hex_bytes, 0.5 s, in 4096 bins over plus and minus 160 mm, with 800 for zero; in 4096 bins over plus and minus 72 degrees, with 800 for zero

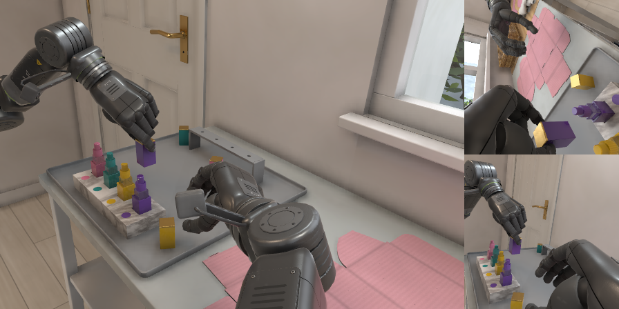R -40 314 460, -54 70 47, 10 -50 86, 36, tips 15 21 124, 21 72 125, 4 72 125, -12 73 122, -28 75 109. L -149 309 658, 37 87 34, -68 0 73, 11, tips 15 -28 124, 15 -64 125, 7 -45 63, -10 -43 56, -22 -42 51. Base. Camera 472, 2 44 90, 100 -5 0

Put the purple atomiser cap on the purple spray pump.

8008008008008008009E58008008008008008008008008008008008008008008008E574179C8097FB81DFFF800800800800800800800800800800800800800800800800800800
